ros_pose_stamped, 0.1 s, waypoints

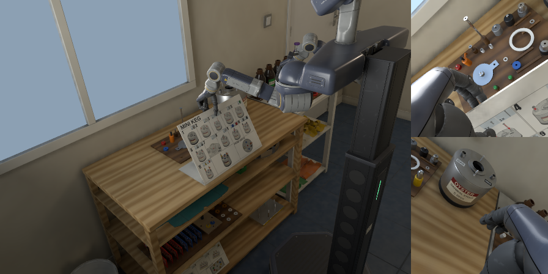R 442 -261 310, 0 0 -100, 100 -8 0, 96, tips 15 -12 123, 21 106 124, 4 106 125, -13 107 122, -28 104 102. L 578 148 247, -21 0 -98, -98 -3 21, 37, tips 15 -21 124, 24 -73 125, 7 -73 125, -10 -41 66, -21 -39 59. Base. Camera -486 1086 979, 66 -55 -52, -68 -73 -8
right_pose: {position: {x: 0.4420, y: -0.2611, z: 0.3101}, orientation: {x: 0.734, y: 0.679, z: 0.001, w: 0.000}}
right_gripper: {position: 0.0960}
right_thumb: {thumb_x: 0.0150, thumb_y: -0.0120, thumb_z: 0.1231}
right_index: {index_x: 0.0211, index_y: 0.1056, index_z: 0.1242}
right_middle: {middle_x: 0.0040, middle_y: 0.1063, middle_z: 0.1253}
right_ring: {ring_x: -0.0125, ring_y: 0.1067, ring_z: 0.1216}
right_little: {little_x: -0.0281, little_y: 0.1044, little_z: 0.1022}
left_pose: {position: {x: 0.5777, y: 0.1478, z: 0.2468}, orientation: {x: 0.712, y: -0.694, z: -0.073, w: 0.073}}
left_gripper: {position: 0.0369}
left_thumb: {thumb_x: 0.0154, thumb_y: -0.0206, thumb_z: 0.1242}
left_index: {index_x: 0.0237, index_y: -0.0726, index_z: 0.1254}
left_middle: {middle_x: 0.0067, middle_y: -0.0725, middle_z: 0.1253}
left_ring: {ring_x: -0.0096, ring_y: -0.0406, ring_z: 0.0658}
left_little: {little_x: -0.0213, little_y: -0.0386, little_z: 0.0592}
base: {forward: 0.0000, left: 0.0000, turn_left: 0.000}

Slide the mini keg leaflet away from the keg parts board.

right_pose: {position: {x: 0.4418, y: -0.2611, z: 0.3100}, orientation: {x: 0.732, y: 0.682, z: 0.000, w: 0.003}}
left_pose: {position: {x: 0.5781, y: 0.1478, z: 0.2474}, orientation: {x: 0.712, y: -0.694, z: -0.075, w: 0.075}}
left_gripper: {position: 0.0271}
left_thumb: {thumb_x: 0.0154, thumb_y: -0.0252, thumb_z: 0.1242}
left_index: {index_x: 0.0237, index_y: -0.0661, index_z: 0.1254}
left_middle: {middle_x: 0.0067, middle_y: -0.0660, middle_z: 0.1253}
left_ring: {ring_x: -0.0097, ring_y: -0.0398, ring_z: 0.0666}
left_little: {little_x: -0.0210, little_y: -0.0386, little_z: 0.0601}
base: {forward: 0.0007, left: 0.0001, turn_left: -0.001}
